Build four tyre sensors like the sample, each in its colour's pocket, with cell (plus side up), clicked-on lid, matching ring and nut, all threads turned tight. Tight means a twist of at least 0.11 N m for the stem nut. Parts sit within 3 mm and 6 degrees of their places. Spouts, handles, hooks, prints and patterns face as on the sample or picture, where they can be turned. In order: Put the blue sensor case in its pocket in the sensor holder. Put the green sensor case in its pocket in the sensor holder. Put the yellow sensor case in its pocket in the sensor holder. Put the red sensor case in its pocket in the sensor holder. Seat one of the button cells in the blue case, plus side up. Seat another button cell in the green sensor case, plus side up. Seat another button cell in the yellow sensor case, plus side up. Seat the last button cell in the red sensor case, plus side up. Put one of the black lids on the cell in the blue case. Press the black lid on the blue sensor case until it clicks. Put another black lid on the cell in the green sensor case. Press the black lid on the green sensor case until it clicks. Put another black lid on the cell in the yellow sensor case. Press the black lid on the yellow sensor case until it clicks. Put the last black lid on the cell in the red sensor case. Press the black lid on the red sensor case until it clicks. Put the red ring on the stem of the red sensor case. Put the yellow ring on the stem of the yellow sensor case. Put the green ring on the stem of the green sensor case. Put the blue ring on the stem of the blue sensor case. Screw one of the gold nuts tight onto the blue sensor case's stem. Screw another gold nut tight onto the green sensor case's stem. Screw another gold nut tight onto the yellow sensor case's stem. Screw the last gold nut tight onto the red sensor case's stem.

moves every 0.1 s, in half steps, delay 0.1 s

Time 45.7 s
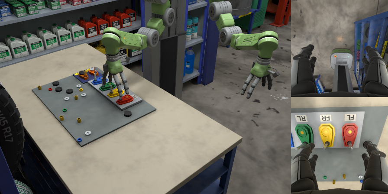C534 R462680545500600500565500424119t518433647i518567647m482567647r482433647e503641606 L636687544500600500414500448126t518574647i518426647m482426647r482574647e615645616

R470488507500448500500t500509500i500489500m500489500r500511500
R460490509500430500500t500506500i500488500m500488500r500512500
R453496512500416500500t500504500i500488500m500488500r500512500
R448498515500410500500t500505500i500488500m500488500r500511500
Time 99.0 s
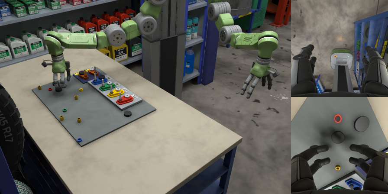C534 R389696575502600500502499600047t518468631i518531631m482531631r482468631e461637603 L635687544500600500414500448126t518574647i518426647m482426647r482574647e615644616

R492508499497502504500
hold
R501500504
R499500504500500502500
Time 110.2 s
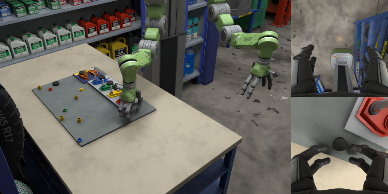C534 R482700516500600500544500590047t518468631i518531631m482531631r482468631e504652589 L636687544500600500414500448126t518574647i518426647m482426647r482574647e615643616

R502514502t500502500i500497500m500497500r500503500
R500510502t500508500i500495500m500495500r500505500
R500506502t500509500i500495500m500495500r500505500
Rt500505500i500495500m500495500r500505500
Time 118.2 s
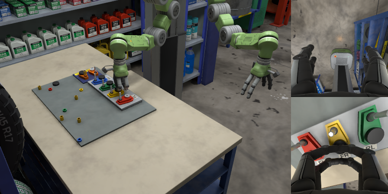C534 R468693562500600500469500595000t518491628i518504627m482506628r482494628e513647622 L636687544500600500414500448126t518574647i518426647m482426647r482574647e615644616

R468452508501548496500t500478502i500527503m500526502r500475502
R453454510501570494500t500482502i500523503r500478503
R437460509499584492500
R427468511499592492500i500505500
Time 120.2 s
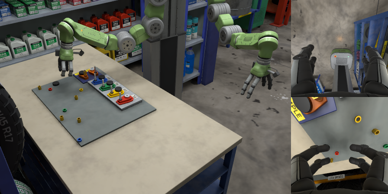C534 R388683583477597495523500403047t518469630i518531631m482532630r482468631e471650609 L636687544500600500414500448126t518574647i518426647m482426647r482574647e615644616

R428546540500598510500e467492490
R434550539502594509500e462486487 Le500494500
R445546533502584509500
R458536527503568507500
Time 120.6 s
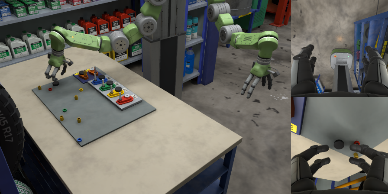C534 R375692590474596510464500407047t518469630i518531631m482532630r482468631e464648607 L636687544500600500414500448126t518574647i518426647m482426647r482574647e615643616

R474524518501548504500
R486514512501528504500
hold
hold
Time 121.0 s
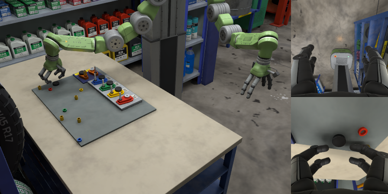C534 R370697593476595519438500422047t518469630i518531631m482532630r482468631e458645605 L635687544500600500414500448126t518574647i518426647m482426647r482574647e615643616

R502498502500500500500
hold
hold
R502504502
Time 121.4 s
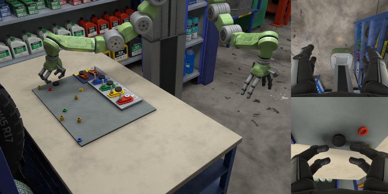C534 R370696593476595519437500422047t518469630i518531631m482532630r482468631e458645605 L636687544500600500414500448126t518574647i518426647m482426647r482574647e615643616

R502510502
R504516501e500500500 Le501508496
R502520500
R502520502
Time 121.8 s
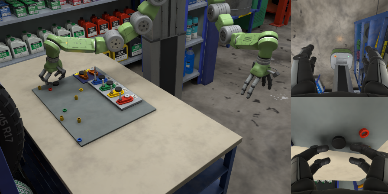C534 R370699593476595519438500422047t518469630i518531631m482532630r482468631e458645605 L636687544500600500414500448126t518574647i518426647m482426647r482574647e615644616

R502516502t500502500i500497500m500497500r500503500
R502510502t500507500i500495500m500495500r500505500
R502506502t500509500i500495500r500505500
Rt500505500i500495500m500495500r500505500
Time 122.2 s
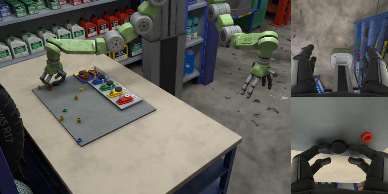C534 R370702593476595519438500422040t518473630i518529631m482529630r482472631e459646605 L636687544500600500414500448126t518574647i518426647m482426647r482574647e615644616

Rt500502500i500495500m500495500r500505500
Rt500501500i500495500
Rt500497500i500499500m500499500r500501500
R502500502500498500500t500500499i500496499m500497499r500503498
R508496499500490500500t500503498i500493497m500494497r500506497
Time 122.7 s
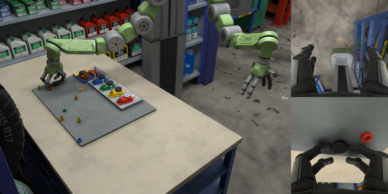C534 R370702593476595519438500422035t518475631i518526631m482524630r482477631e459646605 L636687544500600500414500448126t518574647i518426647m482426647r482574647e615644616

R518488493500480500500t500506498i500490497m500492497r500509497
R534474480500460500500i500492498r500506499
R553462469500440500500i500494499m500498500r500503500
R572452460500424500500i500494498
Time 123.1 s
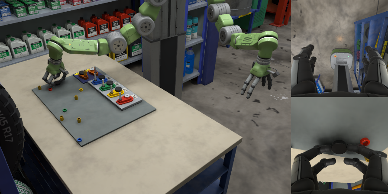C534 R375699589472595514455500411032t518476630i518523630m482516628r482484628e467651606 L635687544500600500414500448126t518574647i518426647m482426647r482574647e615644616

R584446452500412500500t500504499i500494498m500501501r500499500
R591444448500408500500t500502499i500495498m500502501r500498501
R593444448500406500500i500496499m500503501r500497501
R595444448500406498500t500501499i500497499m500503501r500497501
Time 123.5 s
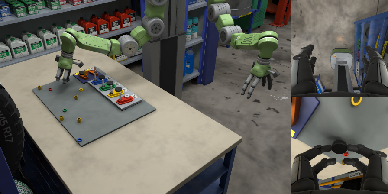C534 R390690580468595498507500400032t518476631i518524630m482517628r482484628e478654609 L636687544500600500414500448126t518574647i518426647m482426647r482574647e615644616

R597444449500406498500i500498499m500503501r500497501
R597450451500408498500t500501500r500497501
R600458451500408498500i500499500m500502501
R602470454500406498500
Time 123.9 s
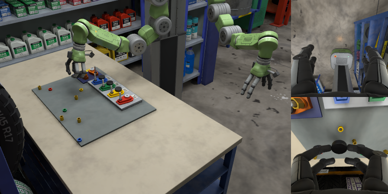C534 R410679569476595480567501425033t518475630i518524630m482520629r482481630e488653611 L636687544500600500414500448126t518574647i518426647m482426647r482574647e615644616

R604480454498406498500
R604490456498406498500
R605496458500406498500m500501500
R607498463500406498500
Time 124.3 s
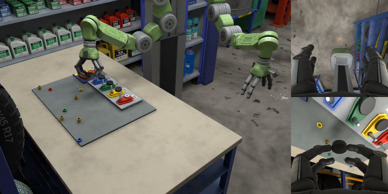C534 R432675559493595469598501482033t518475631i518524631m482521630r482479630e495650612 L636687544500600500414500448126t518574647i518426647m482426647r482574647e615644616

R606498465500406498500i500498499
R604498466500406498500t500503499i500496499m500498500r500502500
R603500468500406498500t500504499i500494498m500496499r500503499
R603504470498408498500t500504498m500495498r500504498
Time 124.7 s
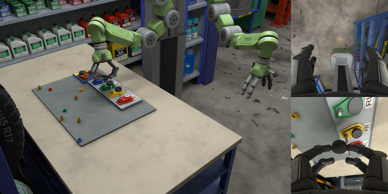C534 R454674551513595473588501547033t518475631i518524631m482522630r482480630e501644612 L636687544500600500414500448126t518574647i518426647m482426647r482574647e615644616

R599510471498410498500t500505499i500493498m500496499r500503499
R588520478500416498500t500504499i500495498m500499500r500501500e509486485 Le500498498
R570528482500428498500t500503499i500496499m500501501r500499501
R549538489498448498500t500502499m500502501r500498501
